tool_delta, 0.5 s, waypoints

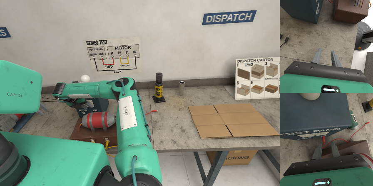R -361 579 701, 32 86 39, 94 -32 -6, 30. L -633 575 674, 42 91 1, 2 0 -100, 34. Base. Camera 720, -4 57 82, 100 6 0

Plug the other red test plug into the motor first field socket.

R498558490502493517500 L500500500 B500500500
